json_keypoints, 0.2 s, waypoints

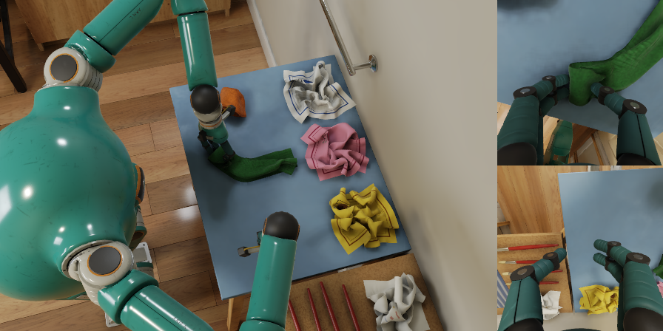R 429 -237 880, -1 0 -100, -1 100 0, 40, tips 0 -29 145, 12 28 147, -12 28 147. L 392 110 784, 11 -17 -98, 51 -84 20, 32, tips 0 25 145, 12 -24 147, -12 -24 147. Base. Camera 228 -532 2180, 15 38 -91, 96 -27 5
{"right": {"points": [430.5, -237.4, 1000.3, 429.6, -267.0, 880.2, 429.3, -206.8, 880.4], "thumb": [0.0, -29.2, 145.2], "index": [11.5, 28.2, 146.7], "middle": [-11.5, 27.9, 147.0]}, "left": {"points": [379.1, 130.4, 901.5, 405.0, 88.2, 789.1, 378.5, 131.9, 778.7], "thumb": [0.0, 25.1, 145.4], "index": [11.5, -24.2, 146.6], "middle": [-11.5, -24.1, 146.8]}, "base": [0.0, 0.0, 0.000]}

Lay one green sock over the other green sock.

{"right": {"points": [430.4, -237.1, 1000.4, 429.6, -266.8, 880.3, 429.2, -206.5, 880.6], "thumb": [0.0, -29.9, 144.9], "index": [11.5, 28.8, 146.5], "middle": [-11.5, 28.1, 146.9]}, "left": {"points": [378.6, 131.2, 900.8, 403.7, 89.9, 789.0, 382.1, 125.5, 779.1], "thumb": [0.0, 20.0, 145.4], "index": [11.5, -19.2, 146.6], "middle": [-11.5, -19.0, 146.8]}, "base": [-0.1, 0.0, 0.000]}
